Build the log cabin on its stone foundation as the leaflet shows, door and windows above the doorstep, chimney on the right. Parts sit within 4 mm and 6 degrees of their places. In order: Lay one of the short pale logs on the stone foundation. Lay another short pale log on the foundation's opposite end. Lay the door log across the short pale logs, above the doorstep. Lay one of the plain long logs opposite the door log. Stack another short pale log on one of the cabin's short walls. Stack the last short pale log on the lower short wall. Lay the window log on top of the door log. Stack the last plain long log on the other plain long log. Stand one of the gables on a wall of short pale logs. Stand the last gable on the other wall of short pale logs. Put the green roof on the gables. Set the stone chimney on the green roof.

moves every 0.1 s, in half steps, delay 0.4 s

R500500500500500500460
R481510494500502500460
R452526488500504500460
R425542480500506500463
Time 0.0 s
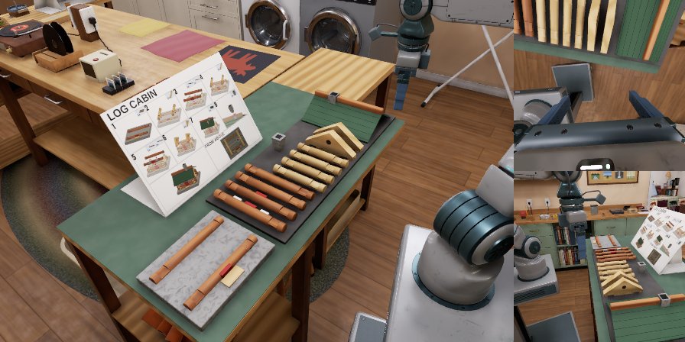C540 R588623468500600500539499592110e649565404

R412550477500508500500
R407554476500510500500
R405554476500512500500
R403554475500512500500e433490535
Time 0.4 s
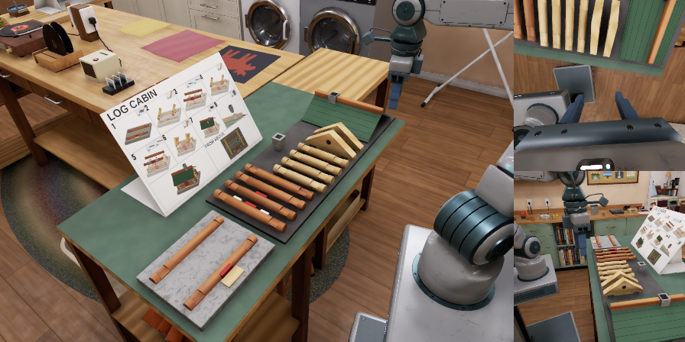C540 R583627467500600500540499592043e646564405

R403554475500512500500
R405556476499510502500
R405556476500512503500
R405556476502512501500
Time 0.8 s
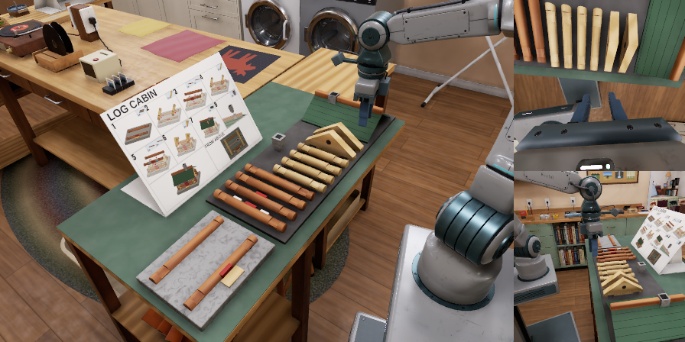C540 R561639461501600500548499588033e630559412

R403554475500512500500
R406552475500510500500
R416550478500508500500
R430542480502506501500
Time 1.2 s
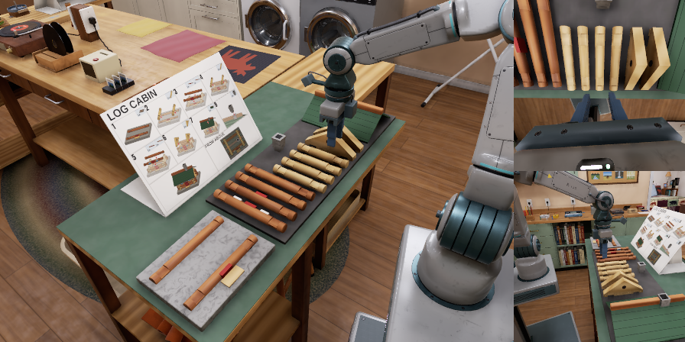C540 R542650457501600500555499583033e616560421

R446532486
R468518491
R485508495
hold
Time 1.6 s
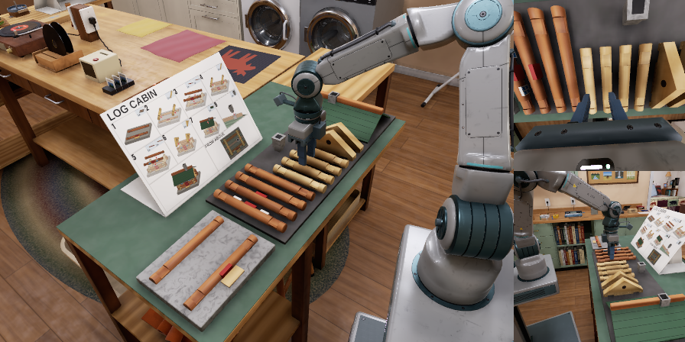C540 R526659453501600500560499580033e604564429

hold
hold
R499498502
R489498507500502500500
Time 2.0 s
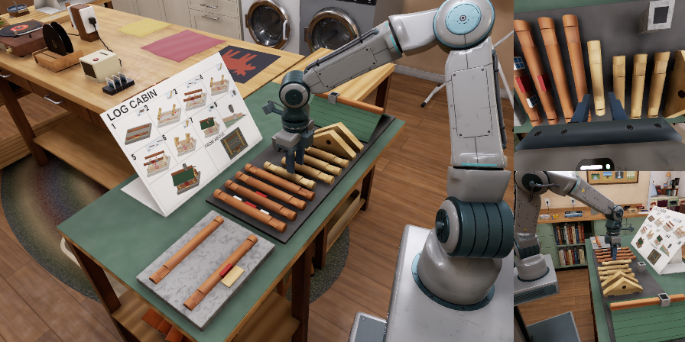C540 R520663451500600500560499580033e597567433

R481498513
R477498515
R481498510
R488498505
R496500502
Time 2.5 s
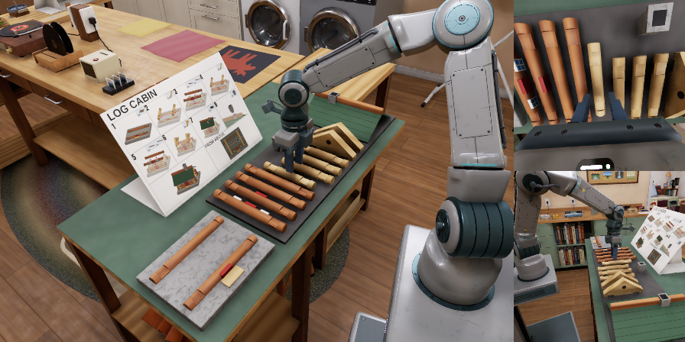C540 R519663452500600500561500579033e596567434

hold
hold
hold
R498494499505500497494
